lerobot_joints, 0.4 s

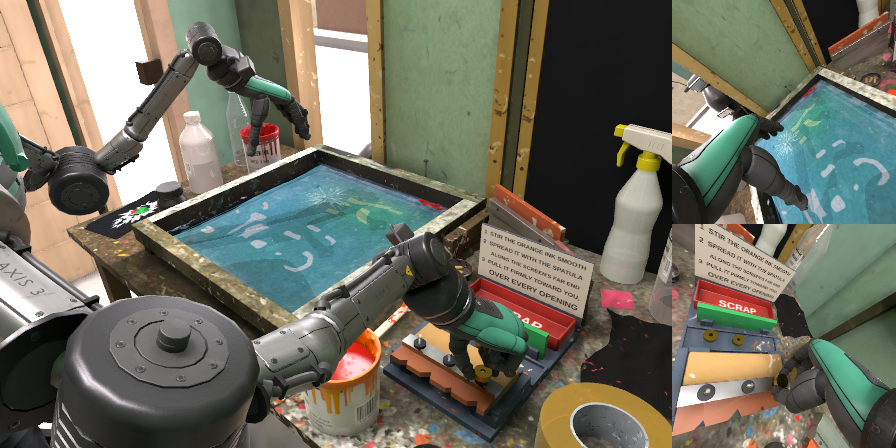R joints 51 70 -66 97 38 -55 68, 528 -400 77, -1 0 -100, 91 -42 -1, 7, tips 17 31 124, 15 63 125, 7 44 64, -10 41 57, -22 41 52. L joints 38 7 -18 107 5 -99 20, 556 125 234, 0 0 -100, -100 0 0, 96, tips 15 12 123, 21 -106 124, 4 -106 125, -13 -107 122, -28 -104 102. Torso joints 259. Base. Camera 118 -705 597, 48 72 -51, 81 -58 -7
{"right_j1.pos": 50.8, "right_j2.pos": 69.9, "right_j3.pos": -65.8, "right_j4.pos": 97.4, "right_j5.pos": 37.7, "right_j6.pos": -54.5, "right_j7.pos": 67.9, "right_grip.pos": 7, "right_thumb_x.pos": 16.7, "right_thumb_y.pos": 31.5, "right_thumb_z.pos": 123.8, "right_index_x.pos": 15.2, "right_index_y.pos": 62.7, "right_index_z.pos": 125.0, "right_middle_x.pos": 6.7, "right_middle_y.pos": 44.1, "right_middle_z.pos": 63.8, "right_ring_x.pos": -9.6, "right_ring_y.pos": 40.6, "right_ring_z.pos": 57.2, "right_little_x.pos": -21.6, "right_little_y.pos": 41.0, "right_little_z.pos": 51.7, "left_j1.pos": 37.8, "left_j2.pos": 7.2, "left_j3.pos": -18.2, "left_j4.pos": 106.6, "left_j5.pos": 5.2, "left_j6.pos": -99.2, "left_j7.pos": 19.7, "left_grip.pos": 100, "left_thumb_x.pos": 15.0, "left_thumb_y.pos": 12.0, "left_thumb_z.pos": 123.1, "left_index_x.pos": 21.1, "left_index_y.pos": -105.7, "left_index_z.pos": 124.2, "left_middle_x.pos": 4.0, "left_middle_y.pos": -106.2, "left_middle_z.pos": 125.3, "left_ring_x.pos": -12.6, "left_ring_y.pos": -106.9, "left_ring_z.pos": 121.5, "left_little_x.pos": -28.1, "left_little_y.pos": -104.4, "left_little_z.pos": 102.2, "t1.pos": 258.7, "forward.pos": 0.0, "left.pos": 0.0, "turn_left.pos": 0.0}

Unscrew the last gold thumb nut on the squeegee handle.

{"right_j1.pos": 55.5, "right_j2.pos": 74.4, "right_j3.pos": -71.8, "right_j4.pos": 90.2, "right_j5.pos": 74.4, "right_j6.pos": -32.4, "right_j7.pos": 8.5, "right_grip.pos": 0, "right_thumb_x.pos": 14.8, "right_thumb_y.pos": 45.7, "right_thumb_z.pos": 119.4, "right_index_x.pos": 17.8, "right_index_y.pos": 46.4, "right_index_z.pos": 119.4, "right_middle_x.pos": 6.7, "right_middle_y.pos": 44.5, "right_middle_z.pos": 63.3, "right_ring_x.pos": -10.6, "right_ring_y.pos": 41.8, "right_ring_z.pos": 56.1, "right_little_x.pos": -21.2, "right_little_y.pos": 41.0, "right_little_z.pos": 51.6, "left_j1.pos": 37.7, "left_j2.pos": 7.2, "left_j3.pos": -18.3, "left_j4.pos": 106.7, "left_j5.pos": 5.1, "left_j6.pos": -99.2, "left_j7.pos": 19.8, "left_grip.pos": 100, "left_thumb_x.pos": 15.0, "left_thumb_y.pos": 12.0, "left_thumb_z.pos": 123.1, "left_index_x.pos": 21.1, "left_index_y.pos": -105.7, "left_index_z.pos": 124.2, "left_middle_x.pos": 4.0, "left_middle_y.pos": -106.2, "left_middle_z.pos": 125.3, "left_ring_x.pos": -12.6, "left_ring_y.pos": -106.9, "left_ring_z.pos": 121.5, "left_little_x.pos": -28.1, "left_little_y.pos": -104.4, "left_little_z.pos": 102.2, "t1.pos": 259.0, "forward.pos": -0.1, "left.pos": -0.1, "turn_left.pos": 0.0}
